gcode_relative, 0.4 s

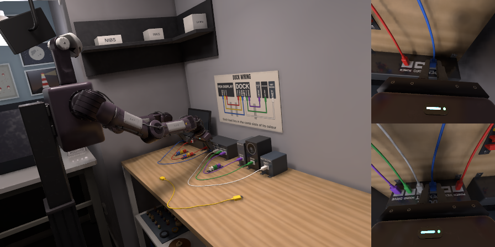R 733 -56 51, 45 -3 -89, 7 100 0, 17. L 756 282 52, 50 -4 -87, 7 100 0, 17. Base. Camera -142 -1226 554, 51 83 -22, 82 -55 -15

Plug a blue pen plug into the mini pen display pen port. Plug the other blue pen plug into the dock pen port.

T1 G91 G1 X3.6 Y-1.1 Z-1.0 A-0.5 B-3.2 C0.2 S0.0
T2 G91 G1 X2.8 Y-0.6 Z-1.4 A-0.2 B-3.2 C0.1 S0.0
M100 (base) -0.3 0.0 0.0
